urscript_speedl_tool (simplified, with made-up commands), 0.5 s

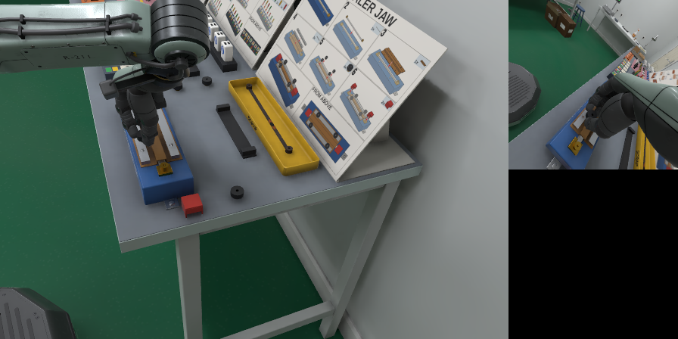R -162 462 580, 1 100 0, -60 1 80, 13, tips 20 41 147, 31 72 149, 7 72 149, -13 52 68. Base. Camera 1361, 5 68 73, 100 -7 0

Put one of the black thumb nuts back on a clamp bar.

speedl(in_tool([0.008, 0.006, 0.028, 0.00, 0.00, -0.11]), a=5)
rq_move(255)
set_thumb([0.000, 0.000, 0.000])
set_index([0.000, 0.000, 0.000])
set_middle([0.000, 0.000, 0.000])
set_ring([0.000, 0.000, 0.000])
set_base([0.000, 0.000, 0.000])
